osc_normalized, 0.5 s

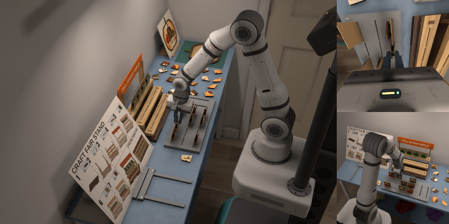R 480 -11 861, 8 0 -100, 99 13 8, 12. Camera 1 1181 2010, 31 -69 -65, -92 -40 -1

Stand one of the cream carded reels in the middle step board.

[0.068, 0.024, 0.215, 0.000, 0.000, 0.000, 1.00]
